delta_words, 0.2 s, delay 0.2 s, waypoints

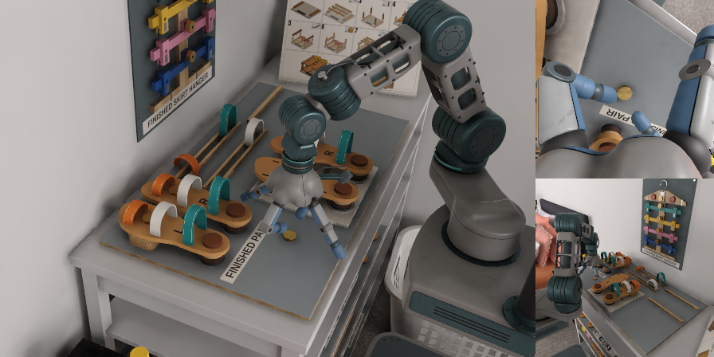R 99 845 986, 0 100 0, -66 0 -75, 36, tips 0 -28 127, 124 0 138, 0 28 127, -125 0 138. Base. Camera 876, 4 59 81, 100 -6 0

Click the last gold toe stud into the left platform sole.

R down 13 ccw 1 open 1t500499500i500500500m500500499r500500501 B500500500
